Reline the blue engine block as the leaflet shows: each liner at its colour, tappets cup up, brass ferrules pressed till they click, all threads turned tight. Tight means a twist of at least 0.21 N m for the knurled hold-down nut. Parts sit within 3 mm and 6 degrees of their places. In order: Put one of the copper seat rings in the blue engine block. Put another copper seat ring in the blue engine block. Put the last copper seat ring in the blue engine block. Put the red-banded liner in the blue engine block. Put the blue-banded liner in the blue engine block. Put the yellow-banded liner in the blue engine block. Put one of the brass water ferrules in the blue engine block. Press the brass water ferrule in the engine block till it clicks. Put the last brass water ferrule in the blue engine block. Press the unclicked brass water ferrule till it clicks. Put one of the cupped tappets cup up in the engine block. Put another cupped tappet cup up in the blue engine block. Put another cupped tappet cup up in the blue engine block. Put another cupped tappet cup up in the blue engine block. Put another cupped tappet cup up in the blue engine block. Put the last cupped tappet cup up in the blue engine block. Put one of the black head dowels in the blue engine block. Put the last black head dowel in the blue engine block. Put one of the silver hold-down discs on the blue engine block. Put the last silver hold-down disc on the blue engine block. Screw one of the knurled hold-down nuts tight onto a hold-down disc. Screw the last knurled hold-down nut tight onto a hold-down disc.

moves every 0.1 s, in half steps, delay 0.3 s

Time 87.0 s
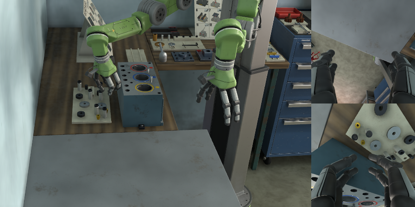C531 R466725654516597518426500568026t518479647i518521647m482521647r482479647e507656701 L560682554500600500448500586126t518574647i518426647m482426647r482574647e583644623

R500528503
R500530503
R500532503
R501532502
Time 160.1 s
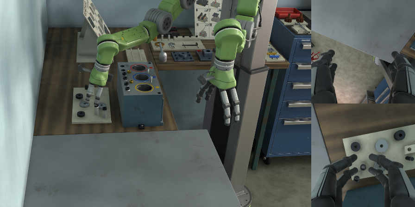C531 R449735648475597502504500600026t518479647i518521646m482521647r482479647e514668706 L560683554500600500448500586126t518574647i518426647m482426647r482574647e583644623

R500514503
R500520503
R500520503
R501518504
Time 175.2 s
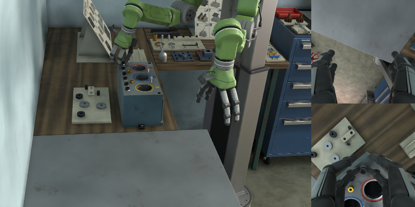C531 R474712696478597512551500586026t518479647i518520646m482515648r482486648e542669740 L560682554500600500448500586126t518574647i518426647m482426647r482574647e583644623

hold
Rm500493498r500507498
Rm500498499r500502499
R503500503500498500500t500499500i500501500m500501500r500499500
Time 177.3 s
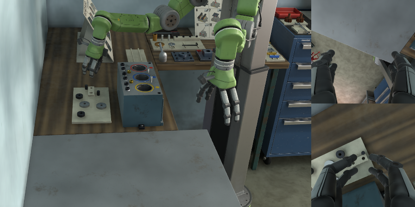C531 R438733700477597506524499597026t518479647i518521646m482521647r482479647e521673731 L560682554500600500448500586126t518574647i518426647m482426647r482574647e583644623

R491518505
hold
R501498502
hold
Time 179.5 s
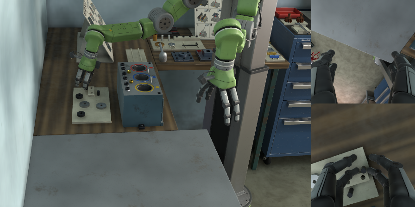C531 R432746701476597504517501598026t518479647i518521646m482516647r482483647e517675730 L560682554500600500448500586126t518574647i518426647m482426647r482574647e583644623

Rm500494499r500505499
Rr500506499
hold
Rm500494498
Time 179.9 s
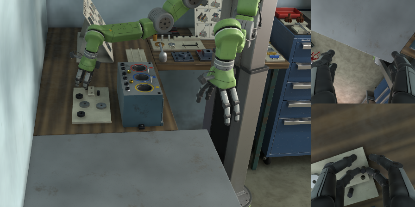C531 R432746701476597504517501598026t518479647i518521646m482513647r482486646e517675730 L560682554500600500448500586126t518574647i518426647m482426647r482574647e583644623

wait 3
R501500502
hold
hold
R501486502
R503468500
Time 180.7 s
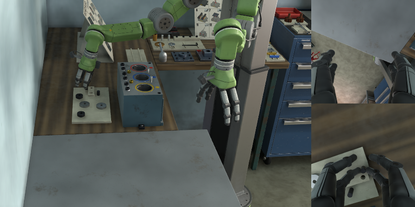C531 R432746701476597504517501598026t518479647i518521646m482513647r482487647e517675730 L560682554500600500448500586126t518574647i518426647m482426647r482574647e583644623

R510446494
R521430487
R537416479
R550408473
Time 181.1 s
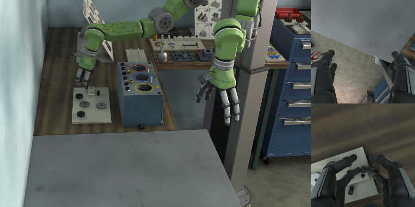C531 R432742701475597504517501598026t518479647i518521646m482513647r482487647e518674731 L559682554500600500448500586126t518574647i518426647m482426647r482574647e583644623

R562410474
R570414474
R580422479
R588430486
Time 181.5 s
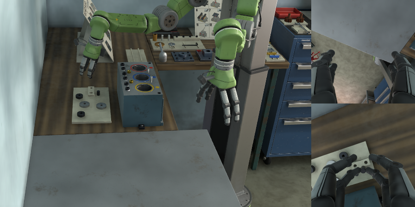C531 R441724696475597503517501599026t518479647i518521646m482513647r482487647e525671732 L560682554500600500448500586126t518574647i518426647m482426647r482574647e583644623

R597442496
R603454504
R608470513
R610484521
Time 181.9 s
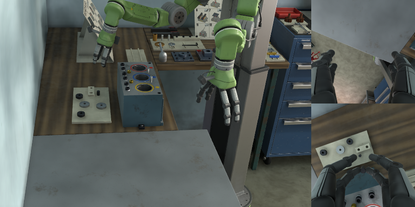C531 R458708692474597503517501599026t518479647i518521646m482513647r482486647e535668736 L560682554500600500448500586126t518574647i518426647m482426647r482574647e583644623

R609500533
R605512539e558508571
R594524543
R583528542
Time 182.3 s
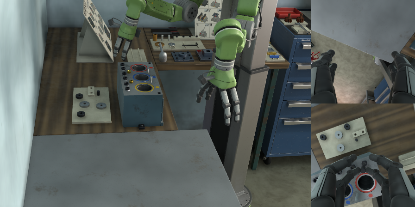C531 R480703695474597503517501599026t518479647i518521646m482513647r482487647e549666748 L560682554500600500448500586126t518574647i518426647m482426647r482574647e583644623

R563524533
R541520526
R520512514
R508506506
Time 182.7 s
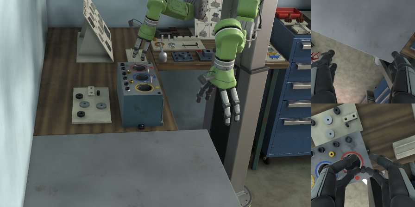C531 R499707704475597503517501599026t518479647i518521646m482513647r482487647e559667763 L560682554500600500448500586126t518574647i518426647m482426647r482574647e583644623

R503502503502500499500
R501500502
hold
hold
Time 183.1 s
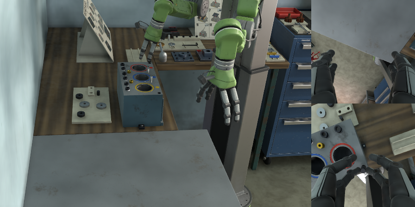C531 R502709706475597504517501599026t518479647i518521646m482513647r482487647e560667766 L560682554500600500448500586126t518574647i518426647m482426647r482574647e583644623

R503504503
R503508503
hold
hold
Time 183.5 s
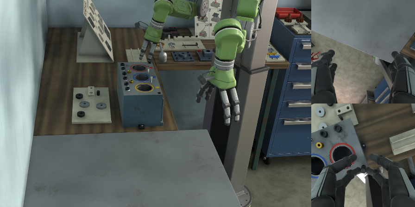C531 R503709706476597504517500599026t518479647i518521646m482513647r482486647e560667766 L560682554500600500448500586126t518574647i518426647m482426647r482574647e583644623

hold
R501502502e499512498 Le500498500
R501504502
R501508504
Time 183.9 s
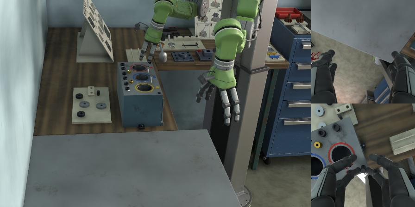C531 R503710706476597504517500599026t518479647i518521646m482513647r482487647e560668766 L560682554500600500448500586126t518574647i518426647m482426647r482574647e583644623

R500508503
R501506502
hold
hold
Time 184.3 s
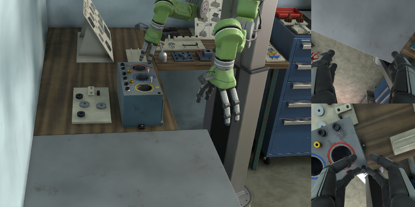C531 R503712706476597504517500599026t518479647i518521646m482513647r482487647e560670766 L560682554500600500448500586126t518574647i518426647m482426647r482574647e583644623

hold
R500500503m500497499r500503499
R500502503m500499500r500501500
Rt500499500i500501500m500501500r500499500
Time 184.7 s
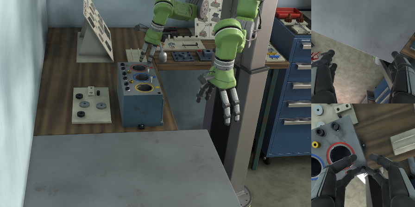C531 R503712706475597504517500599026t518479647i518521646m482513647r482487647e560670766 L560682554500600500448500586126t518574647i518426647m482426647r482574647e583644623

Rt500498500i500502500m500502500r500498500
R501486502m500502500r500498500
R498470501t500499500i500501500r500498500
R483458499500498500500t500502500i500498500m500504500r500496500
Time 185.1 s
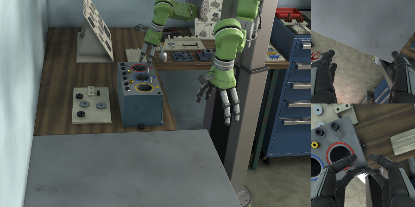C531 R503712706476597504517500599027t518478647i518521646m482514647r482486648e560670766 L560682554500600500448500586126t518574647i518426647m482426647r482574647e583644623

R462452496i500498500m500506499r500494499
R433454486500498500500
R408464476500498500500
R395484466500496500500r500499500
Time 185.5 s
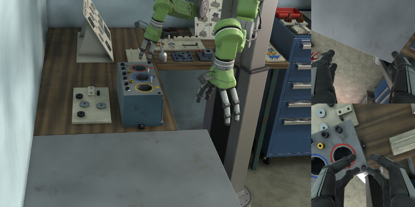C531 R500706706476597504516500599028t518478647i518522646m482516647r482483647e559667761 L560682554500600500448500586126t518574647i518426647m482426647r482574647e583644623

R391504462
R397528462500496503500
R402546465
R412564470497496503500
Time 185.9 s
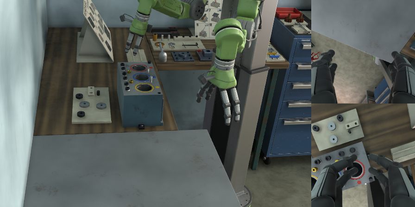C531 R481701699477597504514500599025t518479647i518521646m482521646r482479647e546667744 L560682554500600500448500586126t518574647i518426647m482426647r482574647e583644623

R421578475497496503500
R433590481497496503500
R440596485498496504500
R453598491498496504500
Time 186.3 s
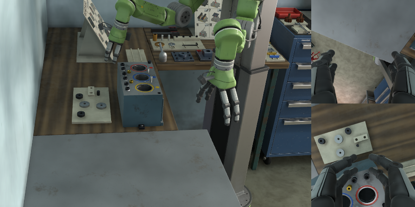C531 R461712692477597504512499599025t518479647i518521646m482521646r482479647e533672734 L560682554500600500448500586126t518574647i518426647m482426647r482574647e583644623

R465594496
R482574500497498503500
R493552501
R501526502
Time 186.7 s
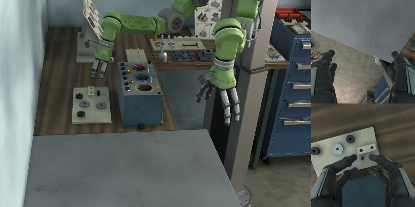C531 R449731689476597503510499600025t518479647i518521646m482521646r482479647e527677730 L560682554500600500448500586126t518574647i518426647m482426647r482574647e583644623

hold
R501500502
hold
R501502502
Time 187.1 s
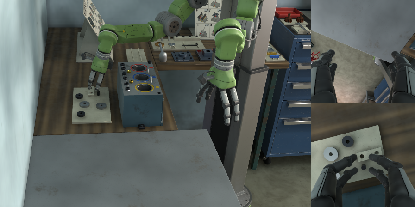C531 R447741689476597502509500600025t518479647i518521646m482521646r482479647e526679731 L560682554500600500448500586126t518574647i518426647m482426647r482574647e583644623

R501508502
R500514503500498500500
R500516503
R501516502
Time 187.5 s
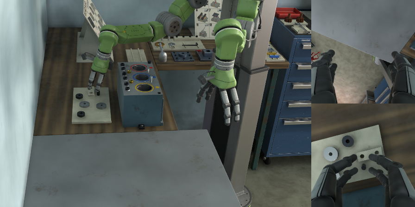C531 R447741688475597502509500600025t518479647i518521646m482521646r482479647e526679731 L560682554500600500448500586126t518574647i518426647m482426647r482574647e583644623

R501514502
R501510502
R501506502
hold
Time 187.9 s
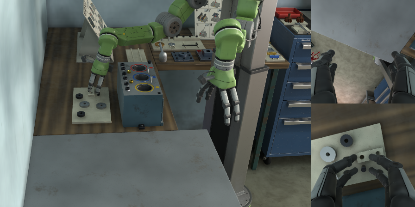C531 R447745688475597502508500600025t518479647i518521646m482521646r482479647e526680730 L560682554500600500448500586126t518574647i518426647m482426647r482574647e583644623

hold
hold
Rm500496500r500505500
hold
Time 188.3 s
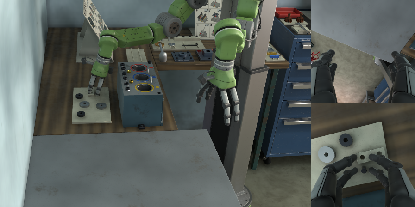C531 R447746688475597502508500600025t518479647i518521646m482521646r482479647e526680730 L560682554500600500448500586126t518574647i518426647m482426647r482574647e583644623

hold
Rm500495500r500505499
Rm500495500r500506499
Rm500495500
Rm500494499r500505499
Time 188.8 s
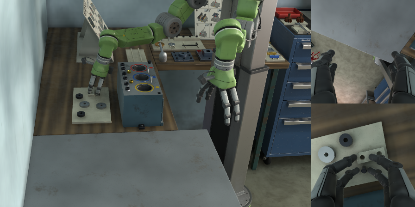C531 R447746688475597502508500600025t518479647i518521646m482517646r482484647e526680730 L560682554500600500448500586126t518574647i518426647m482426647r482574647e583644623

Rm500494498r500505499
Rm500494498r500506499
hold
hold
R501486502
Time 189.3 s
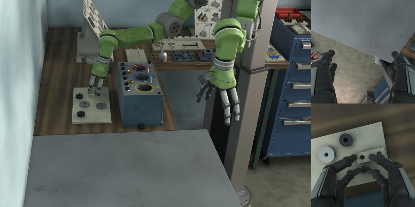C531 R447746688475597502508500600025t518479647i518521646m482514647r482487647e526680730 L560682554500600500448500586126t518574647i518426647m482426647r482574647e583644623

R502470499
R507448486
R512430471
R519418458
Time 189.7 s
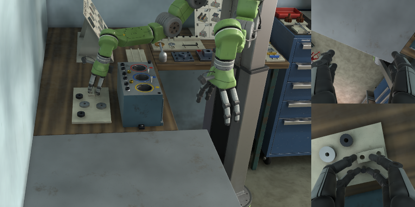C531 R447743688475597502508500600025t518479647i518521646m482514647r482487647e526680730 L560682554500600500448500586126t518574647i518426647m482426647r482574647e583644623

R527414448
R536416440
R543420437
R552426437
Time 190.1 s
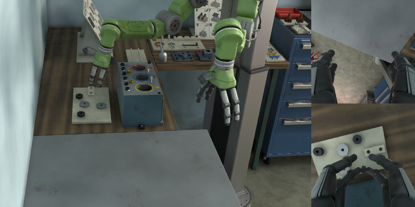C531 R451727680475597502508500600025t518479647i518521646m482514647r482487647e526676727 L560682554500600500448500586126t518574647i518426647m482426647r482574647e583644623

R559432437
R567440437
R574448439
R581460441
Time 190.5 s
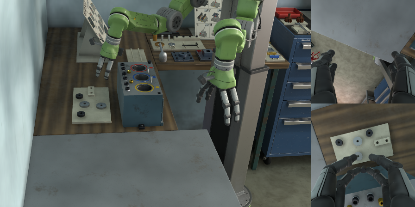C531 R461712666475597502508500600025t518479647i518521646m482514647r482487647e526670722 L560682554500600500448500586126t518574647i518426647m482426647r482574647e583644623

R587470442
R592484445
R596496449
R597506454
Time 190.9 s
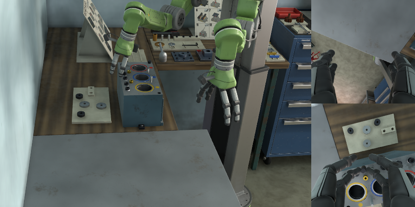C531 R478703653475597502508500600025t518479647i518521646m482514647r482487647e530666716 L560682554500600500448500586126t518574647i518426647m482426647r482574647e583644623

R597514459
R592522466
R580526474
R560524481
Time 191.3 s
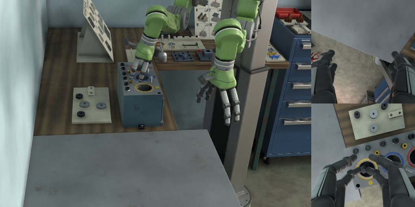C531 R499704643475597502508500600025t518479647i518521646m482514647r482487647e535665713 L560682554500600500448500586126t518574647i518426647m482426647r482574647e583644623

R538518489
R519510497
hold
hold
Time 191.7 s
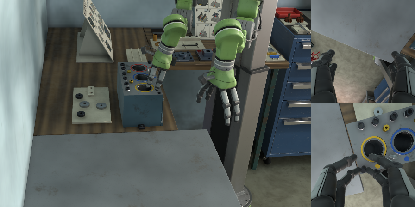C531 R512709638475597502508500600025t518479647i518521646m482514647r482487647e539668711 L560682554500600500448500586126t518574647i518426647m482426647r482574647e583644623

hold
R501498502
hold
R503502503
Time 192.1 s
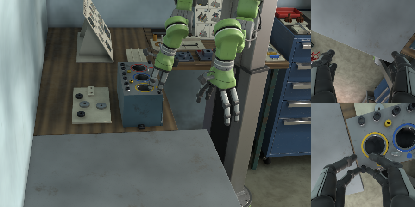C531 R512709638475597502508500600025t518479647i518521646m482514647r482487647e539668711 L560682554500600500448500586126t518574647i518426647m482426647r482574647e583644623

R503506503
hold
hold
hold
hold
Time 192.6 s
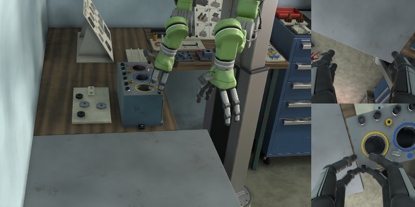C531 R513710638475597502508500600025t518479647i518521646m482514647r482487647e539668711 L560682554500600500448500586126t518574647i518426647m482426647r482574647e583644623

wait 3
R501502504
R500504506
R500508503
R500508503
hold
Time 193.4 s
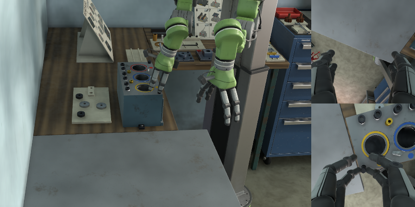C531 R513711638475597502508500600025t518479647i518521646m482514647r482487647e540669711 L560682554500600500448500586126t518574647i518426647m482426647r482574647e583644623

hold
hold
R501500504m500497499r500503499
Rm500499500r500501500
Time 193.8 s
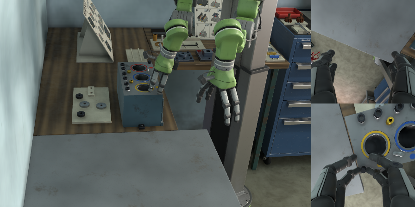C531 R513712638475597502508500600025t518479647i518521646m482514647r482487647e539669711 L560682554500600500448500586126t518574647i518426647m482426647r482574647e583644623

R501502502t500499500i500501500m500501500r500499500
R501500502t500498500i500502500m500502500r500498500
R500486503m500502500r500498500
R501470504t500499500i500501500
R501462504t500501500i500499500m500504500r500496500
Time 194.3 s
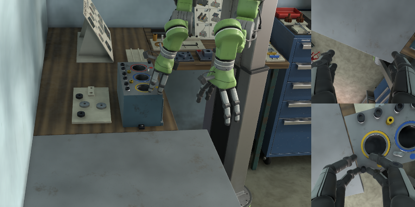C531 R513712638475597502508500600026t518479647i518521646m482515647r482486647e540669711 L560682554500600500448500586126t518574647i518426647m482426647r482574647e583644623

R501462502m500505500r500494499
R501476502
Rt500501500
R500498503
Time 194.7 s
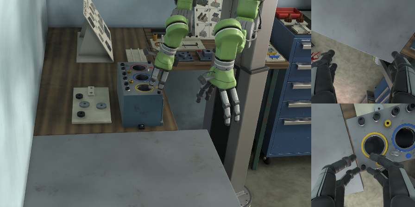C531 R513707638475597502508500600028t518478647i518522646m482517647r482483647e539666710 L560682554500600500448500586126t518574647i518426647m482426647r482574647e583644623

hold
hold
Rt500492503i500507503m500508502r500492503
Rt500476505i500524505m500525504r500475505
Rt500460503i500542503m500542502r500458503
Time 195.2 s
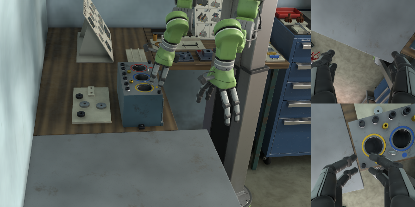C531 R513705638475597502508500600026t518479647i518521646m482521647r482479646e539665710 L560682554500600500448500586126t518574647i518426647m482426647r482574647e583644623

Rt500459499i500545498m500545498r500455498
Rt500468495i500533495m500532495r500468495
Rt500482495
Rm500506498
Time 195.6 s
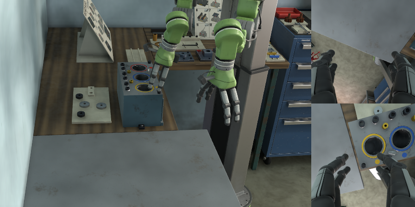C531 R513705638475597502508500600099t518442651i518557651m482557651r482442651e539665710 L560682554500600500448500586126t518574647i518426647m482426647r482574647e583644623

Ri500502499
Rt500501500
Rt500507500i500497500m500497500r500502500
R494494505500502500500t500513500i500492500m500491500r500508500
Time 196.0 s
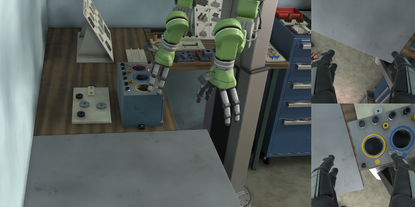C531 R513705638475597502508500600126t518425646i518574647m482574647r482426647e539665710 L560682554500600500448500586126t518574647i518426647m482426647r482574647e583644623

R488490508t500512500i500488500m500488500r500511500
R478486508500502497500t500510500i500489500m500489500r500511500
R467484510500504497500t500507500i500490499m500489499r500510499
R454480513499506496500t500505500i500489500m500489500r500511500
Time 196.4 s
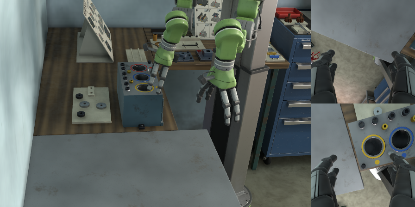C531 R511704638475597502509500600114t518436647i518566647m482566647r482434647e539665710 L560682554500600500448500586126t518574647i518426647m482426647r482574647e583644623

R443480517499506496500t500504500i500489500m500489500r500511500
R436484518499506496500t500505500i500488500m500488499r500512500
R431490517499508496500t500506500i500489497m500488496r500511498
R429496519499508496500t500508500i500489492m500488491r500511493
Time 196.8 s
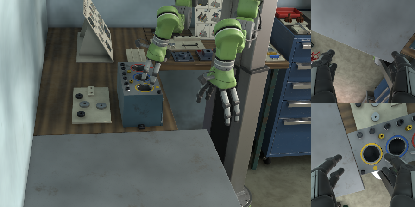C531 R502700640479598503512500599093t518444647i518553647m482553647r482446647e535663710 L560682554500600500448500586126t518574647i518426647m482426647r482574647e583644623

R428500520499508496500t500508500i500488486m500487485r500512487
R429506521499508496500t500509497i500488487m500489488r500512486
R430512523499508496500t500509493i500495493m500496493r500510490
R433520523499508496500t500509490i500496496m500497497r500504495
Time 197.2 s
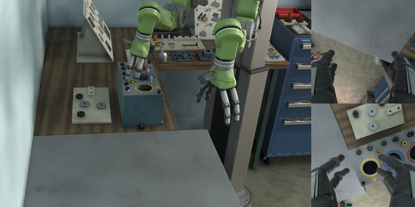C531 R487699643483598504518500598070t518452647i518538640m482536638r482461641e529661708 L560682554500600500448500586126t518574647i518426647m482426647r482574647e583644623

R434524522497508497500t500511487i500497498r500502498
R437528522497508497500t500509494i500498498
R440532525497506497500t500503501i500493498m500493498r500506498
R441536527497506497500t500497501i500499500m500499500r500501500
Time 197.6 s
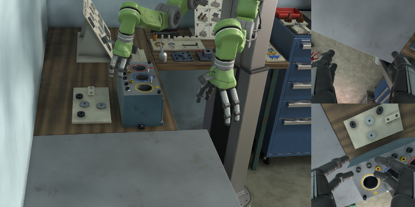C531 R472703647487599504524499597050t518465637i518531631m482530631r482470631e521662707 L560682554500600500448500586126t518574647i518426647m482426647r482574647e583644623

R444540527497508497500t500500496
R448544526499508496500t500503494
R451548526498508494500t500501498i500499500m500499500r500501500
R452550527496508495500t500503500i500493498m500493498r500507498
